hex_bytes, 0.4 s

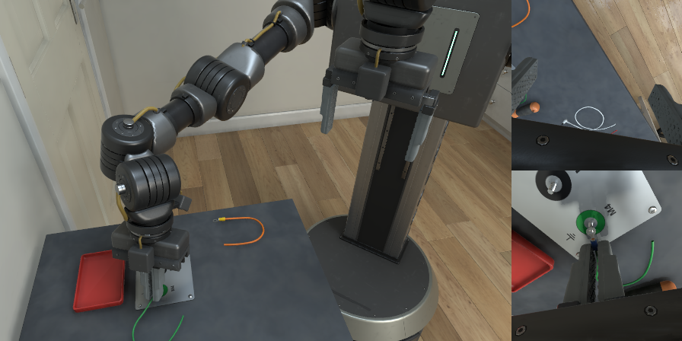R -168 574 393, -7 97 -22, 98 2 -21, 5. L 155 299 451, 0 100 0, 84 0 -54, 110. Camera 603, 0 62 78, 100 -1 0

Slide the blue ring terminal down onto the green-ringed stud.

80A801834800800800FF8800800800800800800000
